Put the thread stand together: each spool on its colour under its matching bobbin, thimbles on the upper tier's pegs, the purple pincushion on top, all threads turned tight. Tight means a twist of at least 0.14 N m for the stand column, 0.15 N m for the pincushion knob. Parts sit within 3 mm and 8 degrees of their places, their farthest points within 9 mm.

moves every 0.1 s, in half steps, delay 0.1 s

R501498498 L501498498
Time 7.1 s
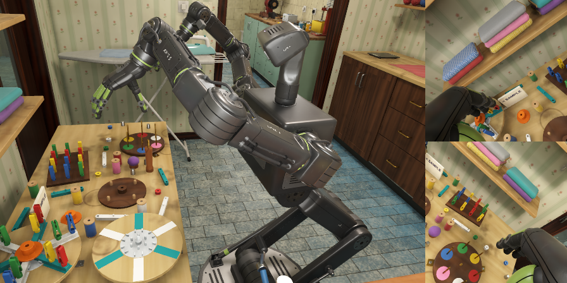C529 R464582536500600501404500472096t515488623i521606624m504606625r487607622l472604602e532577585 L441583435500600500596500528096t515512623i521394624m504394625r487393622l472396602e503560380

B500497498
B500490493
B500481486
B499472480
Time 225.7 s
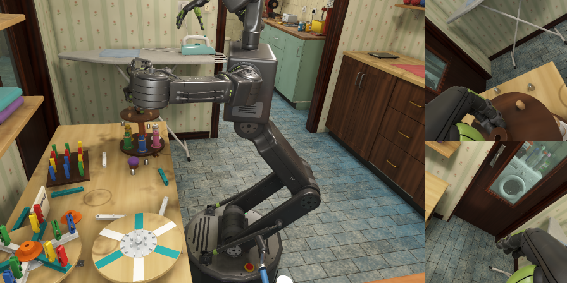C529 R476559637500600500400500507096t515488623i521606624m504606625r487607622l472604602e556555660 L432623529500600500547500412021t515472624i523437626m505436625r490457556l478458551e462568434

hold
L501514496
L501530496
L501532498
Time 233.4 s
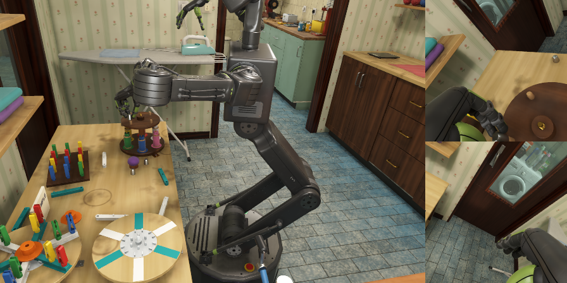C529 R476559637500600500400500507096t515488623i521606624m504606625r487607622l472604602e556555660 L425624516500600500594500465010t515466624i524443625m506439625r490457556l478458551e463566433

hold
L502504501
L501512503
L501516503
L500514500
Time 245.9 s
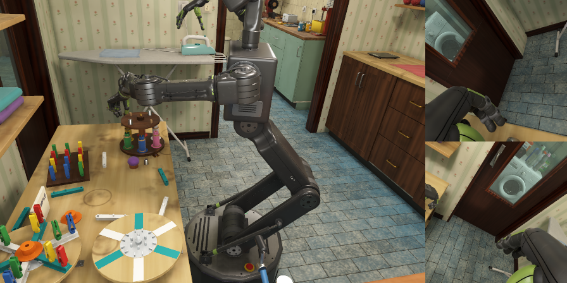C529 R476559637500600501400500507096t515488623i521606624m504606625r487607622l472604602e556555660 L400652574500600500580500440029t515475624i524431625m506431625r490460566l479461559e450590491

L503522497e506532502
L503526497e507530505
L501526496t500495500i500506500m500506500e504516506
L503522499t500499500i500501500m500501500e504512508
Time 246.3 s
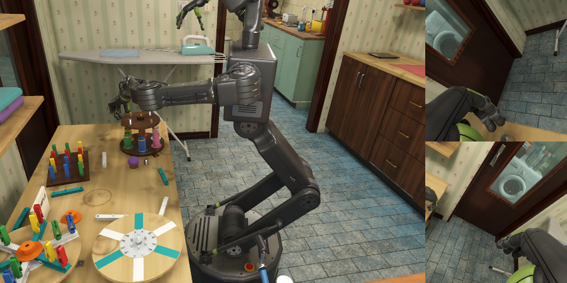C529 R476559637500600500400500507096t515488623i521606624m504606625r487607622l472604602e556555660 L400657574500600500580500440029t515475624i524432625m506431625r490460566l479461559e451596491

L503514499t500495499i500503499m500503499r500500499l500500499
L501504498t500497500i500505500m500505500r499500500l500501500
L501500498i500504500m500505500
Lr500500501l500500501
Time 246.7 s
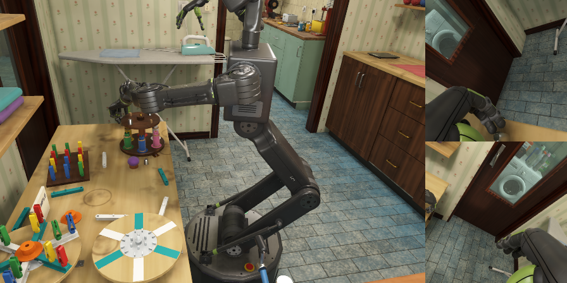C529 R476559637500600500400500507096t515488623i521606624m504606625r487607622l472604602e556555660 L400660574500600500580500440019t515471624i524437625m506437625r490460565l479461559e451597492

Lt500497500i500503500m500504500
Li500503500m500503500
Lt500497500
L501496498t499500500i500500499
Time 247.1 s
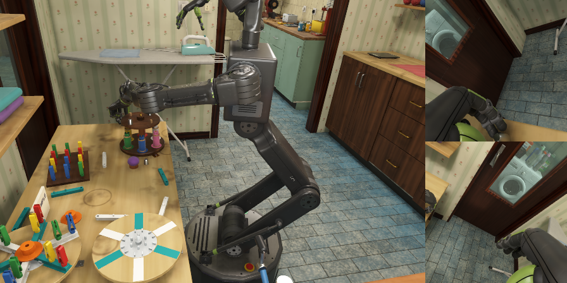C529 R476559637500600500400500507096t515488623i521606624m504606625r487607622l472604602e556555660 L400660574500600500580500440013t515469624i524440625m507440626r490460566l479461560e451597492

L501480498t500496499i500502500m500503499r500500498l500500498
L503460497i500501500r500500497
L506436494t500495499i500502500l501500497
L511416487500502500500m500503499r500500497
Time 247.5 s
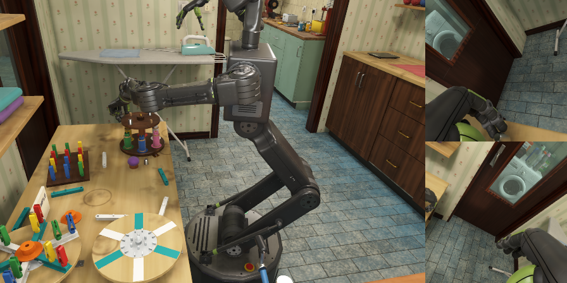C529 R476559637500600500400500507096t515488623i521606624m504606625r487607622l472604602e556555660 L400655574500600500580500440012t515468624i524441625m507441625r490460564l478461558e450593489

L523408472r500500497l501499497
L535412455500506500500t500494498i499502499m499504498e488450443
L548426441500512500500t500493498i499503499r500500497l500500498e493454423
L558440431501518498500t501492498m499505498l500500498
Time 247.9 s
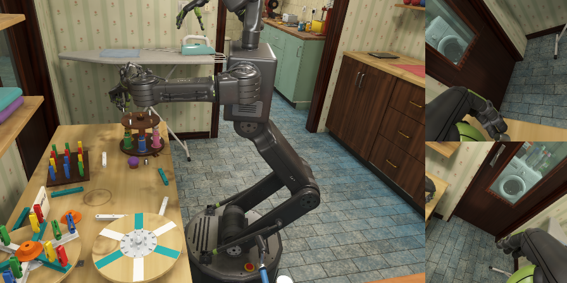C529 R476559637500600500400500507096t515488623i521606624m504606625r487607622l472604602e556555660 L404638569499600500579501438012t515468624i524442625m507441625r490460561l479460555e448585481

L562452424499518497500t501491498i499504499m500505498r500499497l500500498
L565452423498516499500m500506498l500499498
L566458421498516499500t500490497i499505498l500499498
L566460421499516497500r499499498
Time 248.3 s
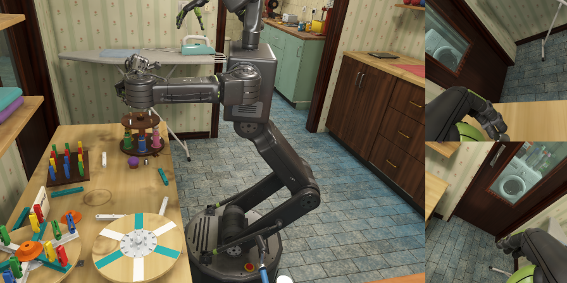C529 R476559637500600500400500507096t515488623i521606624m504606625r487607622l472604602e556555660 L417626553499600500571501429010t516467624i523442625m506441625r490459558l479460553e450579461

L566458421501516498500e532476414
L566458421501518498500
L565464423499520497500r500499499l500499499
L562478426499524497500
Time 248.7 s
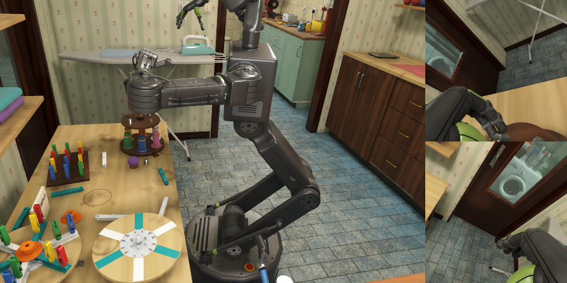C529 R476559637500600500400500507096t515488623i521606624m504606625r487607622l472604602e556555660 L434616534499600500560501420010t516467624i523442625m506442625r490459557l478459552e459574437

L551508437501528498500
L541536451501528498500
L523546470499522497500t499492498i500503500m500505498r500499500
L508540488499514497500t499494498m500504498
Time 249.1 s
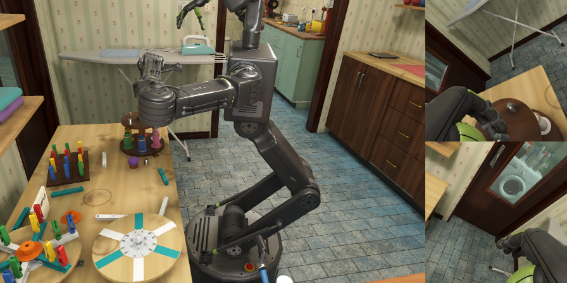C529 R476559637500600500400500507096t515488623i521606624m504606625r487607622l472604602e556555660 L443618523499600500545501411010t516467624i523442625m506442625r490458556l478458551e466577426

L501524498500508500500i500502499
hold
hold
hold
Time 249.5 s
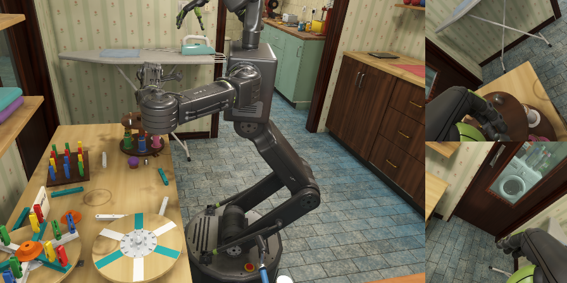C529 R476559637500600500400500507096t515488623i521606624m504606625r487607622l472604602e556555660 L444624522500600500538500408011t515467624i524442625m506441625r490457556l478458551e468580425

L495498490
L489500483
L488504485
L491506488
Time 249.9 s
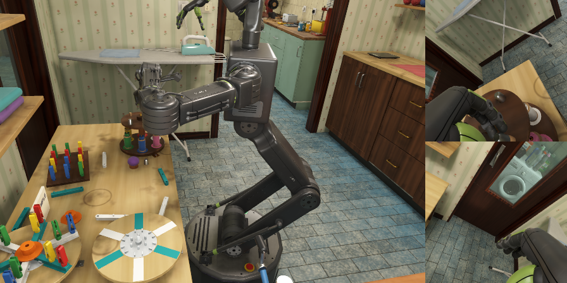C529 R476559637500600500400500507096t515488623i521606624m504606625r487607622l472604602e556555660 L443624520500600500538500408011t515467624i524442625m506441625r490457556l478458551e469580424

L496510492
L499514496
L501516498
L501516498t500495499m500503499
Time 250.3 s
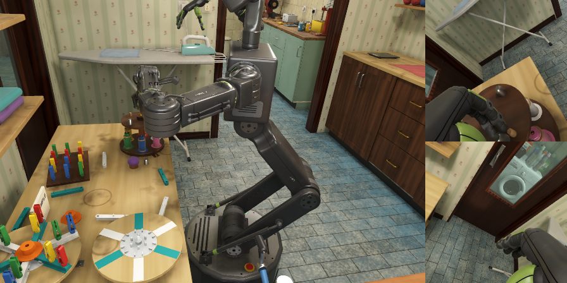C529 R476559637500600500400500507096t515488623i521606624m504606625r487607622l472604602e556555660 L442627518500600500538500408011t515467624i524442625m506441625r490457556l478458551e470582423

L501512498t500498500i500501500m500501500
Lt500501500i500499500m500499500
Lt500503500i500496500m500497500
L501502498t500505499i500494500m500495499
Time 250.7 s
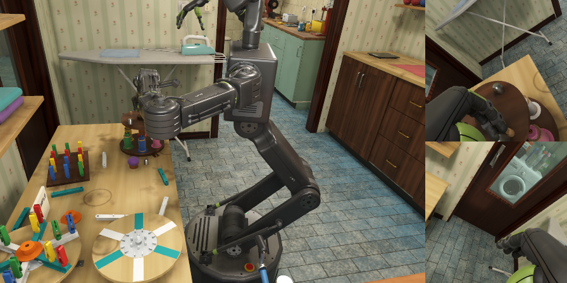C529 R476559637500600500400500507096t515488623i521606624m504606625r487607622l472604602e556555660 L442629519500600500538500408013t515469624i524442624m506440626r490457556l478458551e470583423

Lt500508500i500490501m500490500r500501502l500502504
Lt500505500i500490501m500492500r500502506l500501503
Li500494501r500501504l501502506
Li500499500m500499500r500501503l501500503
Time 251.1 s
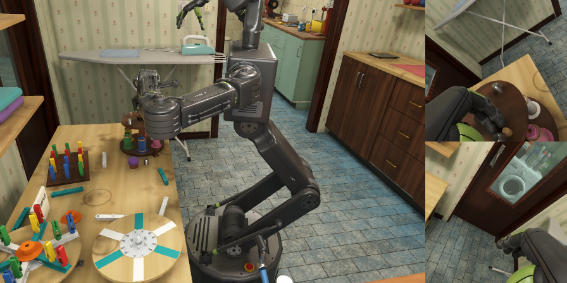C529 R476559637500600500400500507096t515488623i521606624m504606625r487607622l472604602e556555660 L442629519500600500538500408028t515475624i524432625m506432625r490458558l478460553e470583423

L501496498r500502503l500500503
L501482498r500502504l500500502e497482501
L501466496e501478498
L503456480500504500500r500500502e511480487
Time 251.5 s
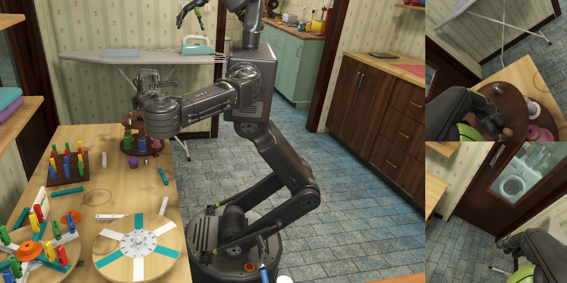C529 R476560637500600500400500507096t515488623i521606624m504606625r487607622l472604602e556555660 L442627519500600500538500408030t515476624i524431625m506431625r490461564l478460558e470581423

L501458460500512500500l500500501
L502490433501522498500r500499501
L502518414501528498500r500499501
L501540411500530500500l501501501
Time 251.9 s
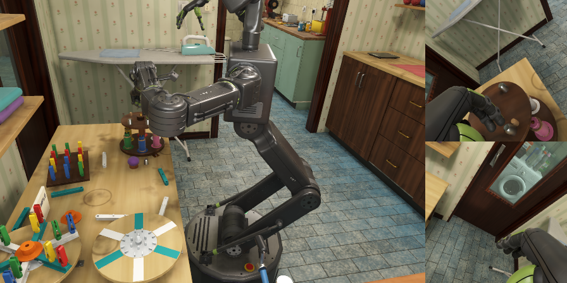C529 R476559637500600500400500507096t515488623i521606624m504606625r487607622l472604602e556555660 L442622508500600500527500404030t515476624i524431625m506431625r490460565l478460559e479580415

L502552422500530500500
L502566452500524500500
L501578479500518500500
L500582494500514500500e495524507
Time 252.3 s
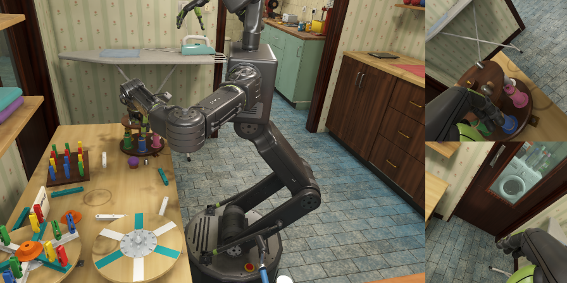C529 R476559637500600501400500507096t515488623i521606624m504606625r487607622l472604602e556555660 L443635494500600500507500400029t515476624i524431625m506431625r490460566l479461560e486586410

L500578500500510500500e493522508
L500560500499508502500e493520508
L501542498499506502500e493514508
L501520498
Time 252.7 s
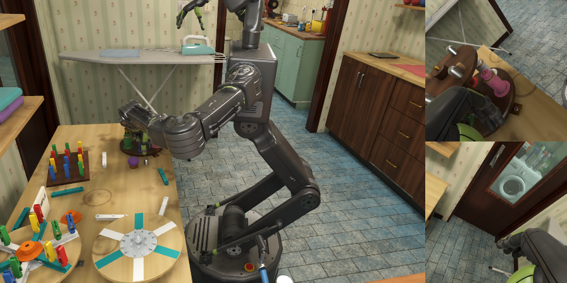C529 R476559637500600501400500507096t515488623i521606624m504606625r487607622l472604602e556555660 L443650494500600500500500400029t515476624i524431625m506431625r490460566l479461560e484590412

hold
L500498500500500500500
hold
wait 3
L500498500
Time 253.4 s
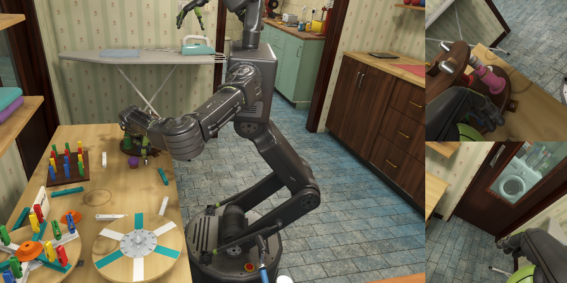C529 R476559637500600501400500507096t515488623i521606624m504606625r487607622l472604602e556555660 L443652494500600500499500400029t515476624i524431625m506431625r490460566l479461560e484590412

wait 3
L499512497
L499526497
L501530498
L501528498t500495500i500505500m500506500
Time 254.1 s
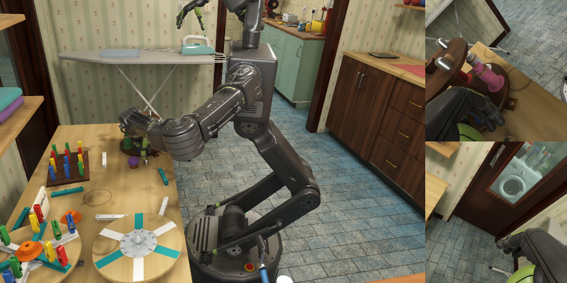C529 R476559637500600501400500507096t515488623i521606624m504606625r487607622l472604602e556555660 L442656494500600500499500400029t515476624i524431625m506431625r490460566l479461560e484592413

L500522500t500499500i500501500m500501500
L500516500t501495499i499502499m500503499r500500499l500500499
L501508498t500497500i500505500m500505500r499500500l500499500
L501502498i500504500m500505500l500499500
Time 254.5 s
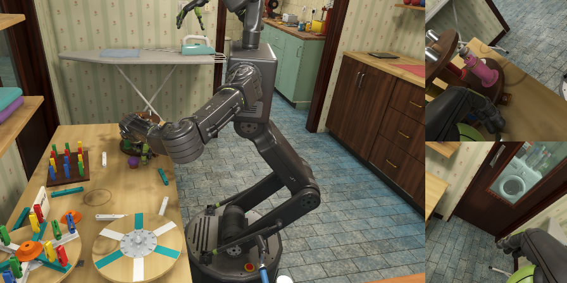C529 R476559637500600501400500507096t515488623i521606624m504606625r487607622l472604602e556555660 L442660494500600500499500400023t515472624i523434625m506434625r490460566l479461559e483594413

Lr500500501l500500501
Lt500497500i500504500m500504500
Lm500503500
Lt500497500
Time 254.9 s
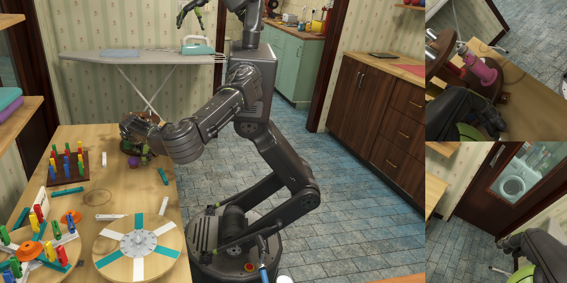C529 R476559637500600501400500507096t515488623i521606624m504606625r487607622l472604602e556555660 L442660494500600500499500400016t515470624i524438625m506439625r490460566l479461560e483594413

L500496500t500501500i500499500
L500482500t500497499i500501499m500502499r500500499l500500499
L501464498t501492498i499503499m500504498r500500497l500500497
L501440498t501493498l501500497
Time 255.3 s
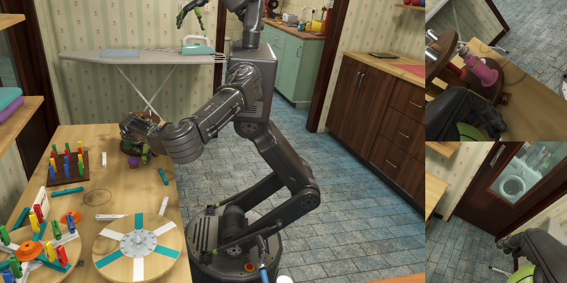C529 R476559637500600501400500507096t515488623i521606624m504606625r487607622l472604602e556555660 L442659494500600500499500400014t515469624i524440625m506441625r490460566l479461560e484593413

L500418500t500495499m500503499r500500497
L499404502t500495499r500500497l501499497
L498398506i500503499r500500497e494462498
L491400520500498500500t500493498i500504499m500504499r500500497e480460508
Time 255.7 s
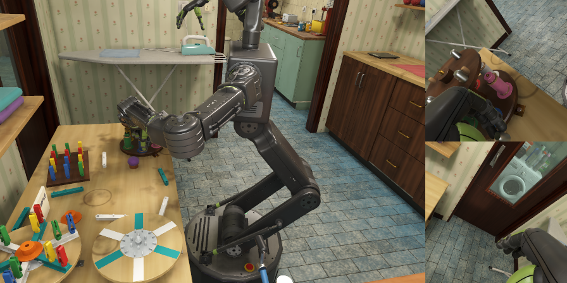C529 R476559637500600501400500507096t515488623i521606624m504606625r487607622l472604602e556555660 L442640494499600500499500400011t515467624i523440625m506442625r490460562l479460556e484586411

L483410536500494500500r500500497l500500498
L473430558499482497500t500492498i499505499l500500498
L465448575499470497500t500491498m499505498r500499497l500500498
L461464586500468500500l500499498
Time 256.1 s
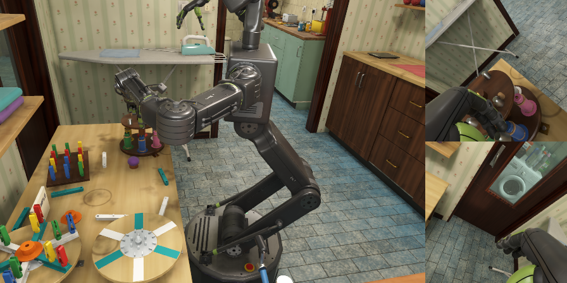C529 R476559637500600501400500507096t515488623i521606624m504606625r487607622l472604602e556555660 L439623502500600500506500400011t515467624i524441625m506442625r490460559l479460554e477581416

L462474591501468503500t501490497i499506498m500506497
L462478591502468501500m500505498r499499499
L463482587502466501500e447476573
L468494574500466500500e459476564
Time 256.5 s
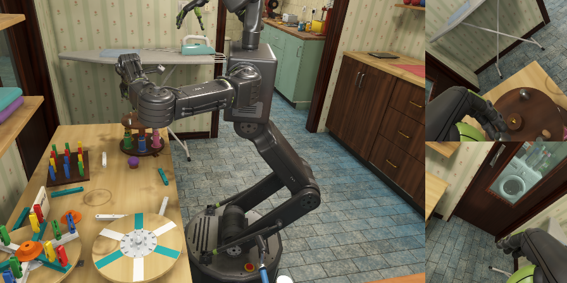C529 R476559637500600501400500507096t515488623i521606624m504606625r487607622l472604602e556555660 L429616524501600500533500406010t515467624i524441625m506443625r490459557l478459552e461575434

L473506560501466503500r500499499l500499499
L480522544501466503500
L487532531502470501500
L494534517502476501500
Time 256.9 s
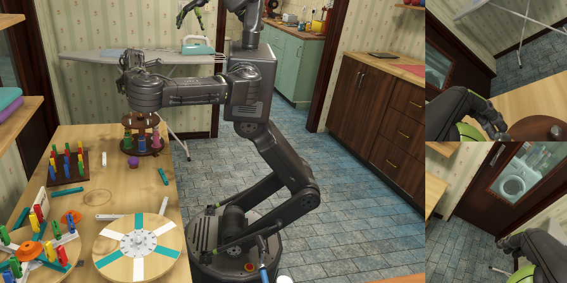C529 R476559637500600500400500507096t515488623i521606624m504606625r487607622l472604602e556555660 L423618536500600500553500416010t515467624i524441625m506443625r490458556l478458551e456573443

L499526504500484500500
L501512498500492500500
hold
hold
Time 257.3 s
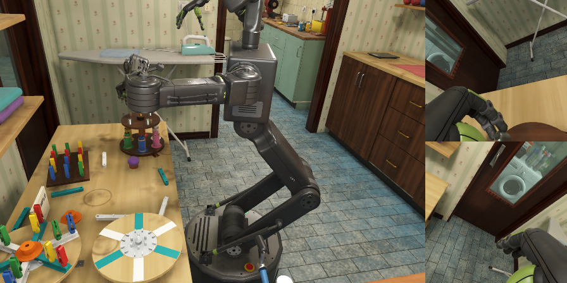C529 R476559637500600501400500507096t515488623i521606624m504606625r487607622l472604602e556555660 L422624539500600500564500423010t515467624i524441625m506443625r490458556l478458551e455576446

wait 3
L501498496
hold
L503498497
hold
hold
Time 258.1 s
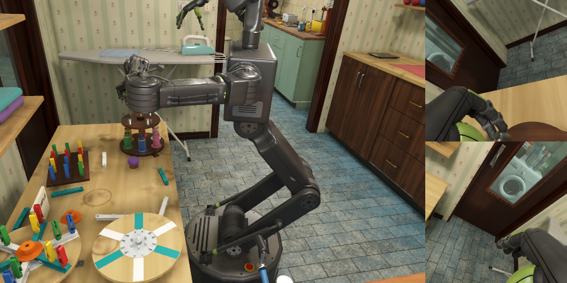C529 R476559637500600500400500507096t515488623i521606624m504606625r487607622l472604602e556555660 L422624539500600500564500423010t515467624i524441625m506443625r490458556l478458551e455576445

L501506498
L501514498
L501516498
L500514500
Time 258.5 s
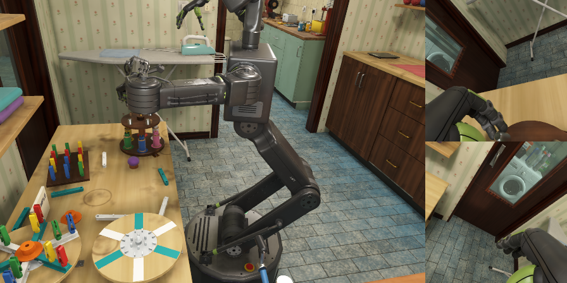C529 R476559637500600500400500507096t515488623i521606624m504606625r487607622l472604602e556555660 L422626539500600500564500423010t515467624i524441625m506443625r490458556l478458551e455577445

L503514499
L503512499t501493498i499505498m500503499r500499500
L501508498t500498500i500502500m500501500
Lt500501500i500499500m500499500r500501500
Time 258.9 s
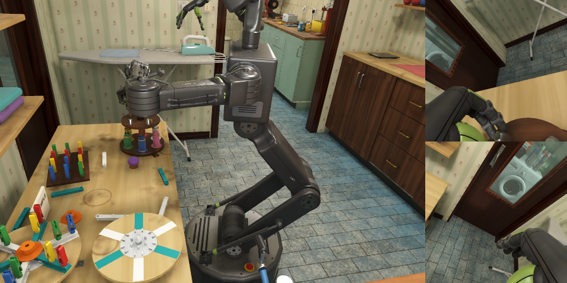C529 R476559637500600500400500507096t515488623i521606624m504606625r487607622l472604602e556555660 L422629539500600500564500423010t515467624i524441625m506443625r490457556l478458551e455579445

Lt500503500i500496500m500497500r500501500
Lt500505500i500494500m500495500
Lt500509500i500490500m500488500r500501504l500502504
Lt500505500i500493500m500491500l500501503
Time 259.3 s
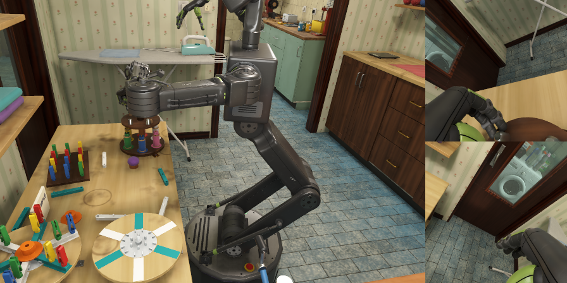C529 R476559637500600500400500507096t515488623i521606624m504606625r487607622l472604602e556555660 L422630539500600500564500423016t515470624i524438625m506440625r490458556l478458551e455579445

Lr500501508l501502506
Ll500500503
Ll500500503
L503498499r500500502l500500502
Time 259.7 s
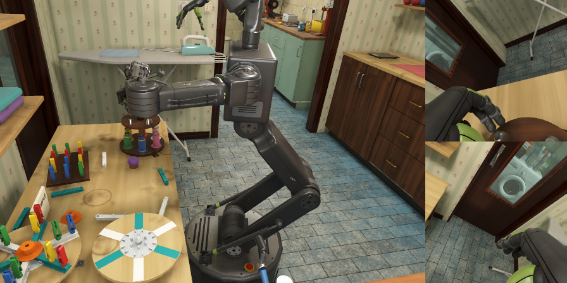C529 R476559637500600500400500507096t515488623i521606624m504606625r487607622l472604602e556555660 L422630539500600500564500423029t515475624i524431625m506431625r490460564l478460557e455579445

L504498499t500494500i499506500m500506500r500500502l501501503
Lt500498500i499501500m500501500r500500501
Lt501494499i499503499m500503499r500500499l501501500
L501500498t500496500i500505500m500505500r499500500l500500501
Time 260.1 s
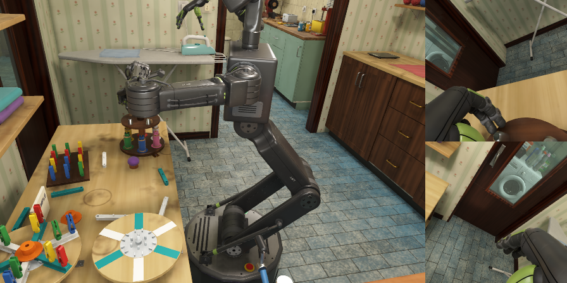C529 R476559637500600500400500507096t515488623i521606624m504606625r487607622l472604602e556555660 L423630539500600500564500423022t515472624i524434625m506434625r490460566l479461559e455579446

Lt500497500i500504500m500505500r500500501
Lt500498501r500500501l500500501
Lt500497500i500504500m500504500
Lt500497500
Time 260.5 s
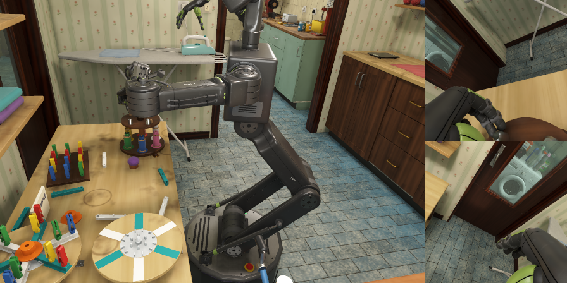C529 R476559637500600500400500507096t515488623i521606624m504606625r487607622l472604602e556555660 L423630539500600500564500423015t515468624i523438625m506438625r490460566l479461560e455579446

Lt500497499i500502500m500502499r500500499l500500499
Lt500492498i500502499m500503498r500500497l500500497
Lt501489496i499504498m500504497l501500497
Lt501490497m500504498r500500497
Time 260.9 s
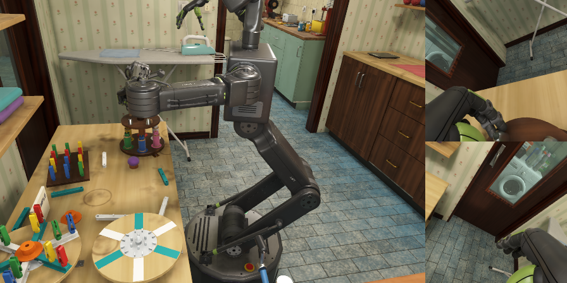C529 R476559637500600500400500507096t515488623i521606624m504606625r487607622l472604602e556555660 L423630539500600500564500423011t515466624i524440625m506440625r490460565l478461558e455579446

Li499505498m500505498r500500497l501499497
hold
Lm500505499r500500497
Li499505499r500500497l500500498
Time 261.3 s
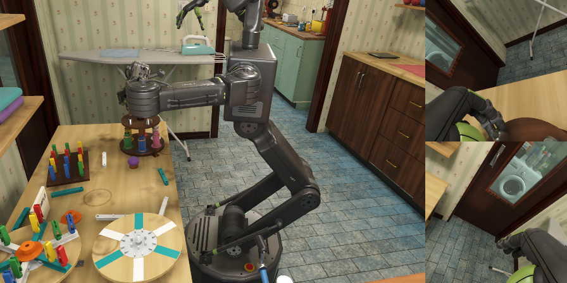C529 R476559637500600500400500507096t515488623i521606624m504606625r487607622l472604602e556555660 L423630539500600500564500423010t516466624i524440625m506441624r490460561l479460555e455579446

hold
L501496498r500499497l500500498
L501486498
L501476496e501482498
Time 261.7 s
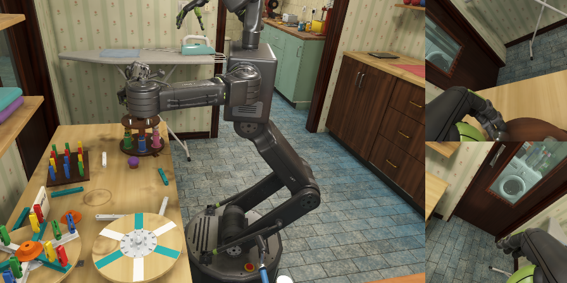C529 R476559637500600500400500507096t515488623i521606624m504606625r487607622l472604602e556555660 L422629539500600500564500423010t516466624i523440625m506441625r490459558l479460553e455579446

L500472494r500499499l500499499e501480496
L495474490e503484499
L491484484
L490492482t500491497m500505498r499499499l500499499
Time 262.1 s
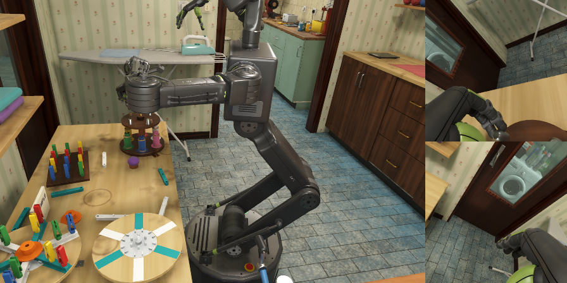C529 R476559637500600500400500507096t515488623i521606624m504606625r487607622l472604602e556555660 L422625538500600500564500423010t516466624i523440625m506441625r490459557l478459552e455575445

L492494487
L498500495
hold
hold
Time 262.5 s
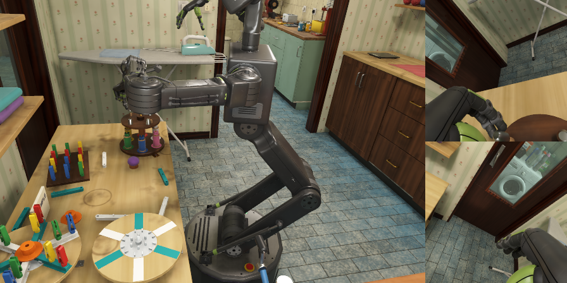C529 R476559637500600500400500507096t515488623i521606624m504606625r487607622l472604602e556555659 L420624536500600500564500423010t515466624i523440625m506441625r490458556l478458551e456576443

L501506498
L501512498
L503514497
L503514497
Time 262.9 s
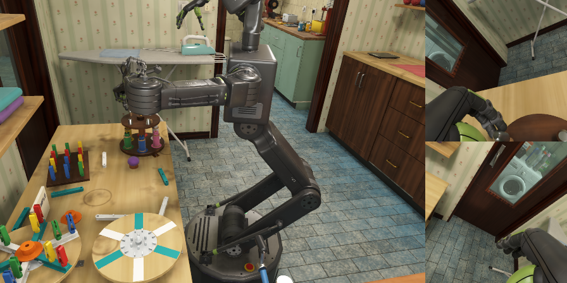C529 R476559637500600500400500507096t515488623i521606624m504606625r487607622l472604602e556555659 L420626536500600500564500423010t515466624i523440625m506441625r490458556l478458551e456577443

L501516498
L501514498t500493498i499504498m500504498e497502501
L501508498t500498500i500501500m500501500e499496502
L501504498t500501500i500499500m500499500
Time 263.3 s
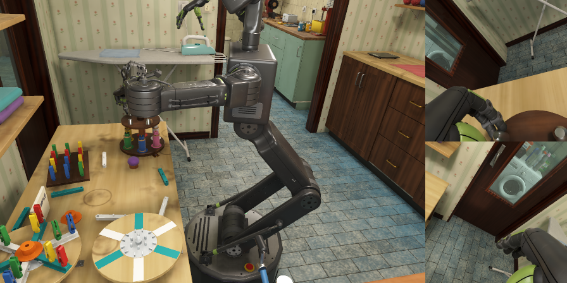C529 R476559637500600500400500507096t515488623i521606624m504606625r487607622l472604602e556555660 L420629536500600500564500423010t515466624i523440625m506441625r490458556l478458551e456578443

Lt500503500i500496500m500497500
Lt500505500i500495500m500495500
Lt500508500i500492500m500490500r500500503l501502502
Lt500506500m500493500r500501504l500501503
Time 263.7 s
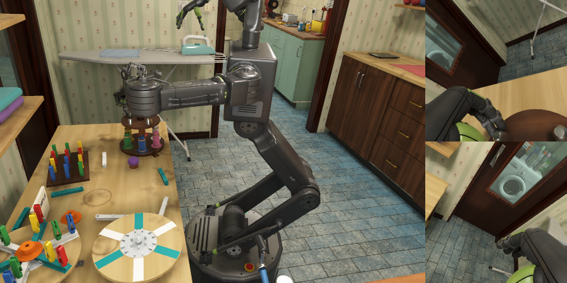C529 R476559637500600501400500507096t515488623i521606624m504606625r487607622l472604602e556555660 L420630536500600500564500423019t515470624i523436625m506437625r490458556l478458551e456578443

Lr500500505l501502506
Li500499500r500500504l500500504
L503496499r500500504l500501502
L503482497r500500502l500500502
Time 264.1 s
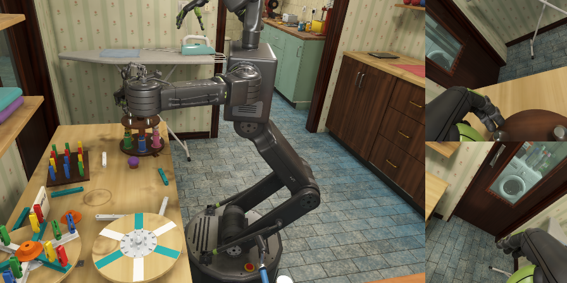C529 R476559637500600500400500507096t515488623i521606624m504606625r487607622l472604602e556555660 L420630536500600500564500423029t515475624i524431625m506431625r490458562l478460556e456578443

L506466494r500500502
L516456484499496502500r500500502
L528452476500492500500l501500501
L530464474500480500500r500501501l501500501
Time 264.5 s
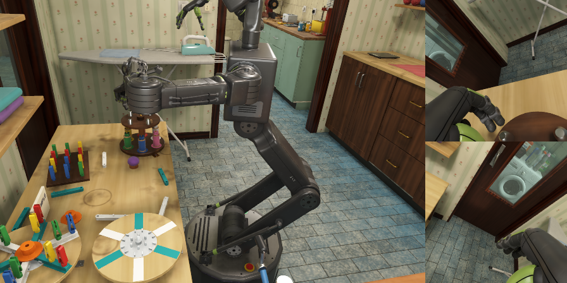C529 R476559637500600500400500507096t515488623i521606624m504606625r487607622l472604602e556555660 L422623534500600500566500425029t515475624i524431625m506431625r490458565l478460558e457573440

L527478478500468500500
L528488476500464500500r500501501l500501501
L531492473500464500500
L534496469500466500500
